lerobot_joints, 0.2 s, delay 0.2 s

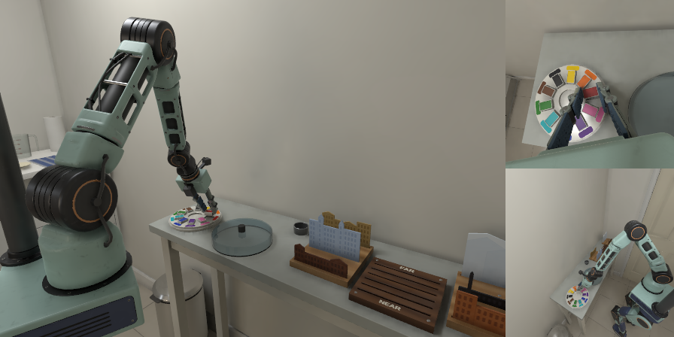R joints -33 36 18 119 69 -14 113, 421 403 58, 40 32 -86, 64 -77 1, 33. Torso joints 366. Base. Camera 59 -591 504, 47 84 -28, 87 -50 -4
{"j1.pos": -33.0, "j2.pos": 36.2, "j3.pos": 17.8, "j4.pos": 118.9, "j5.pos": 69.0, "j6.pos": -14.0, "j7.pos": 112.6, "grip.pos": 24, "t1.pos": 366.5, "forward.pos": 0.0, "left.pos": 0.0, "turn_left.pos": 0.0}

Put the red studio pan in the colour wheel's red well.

{"j1.pos": -31.5, "j2.pos": 37.4, "j3.pos": 19.7, "j4.pos": 119.4, "j5.pos": 65.5, "j6.pos": -15.7, "j7.pos": 115.5, "grip.pos": 20, "t1.pos": 366.5, "forward.pos": -0.1, "left.pos": 0.0, "turn_left.pos": 0.0}
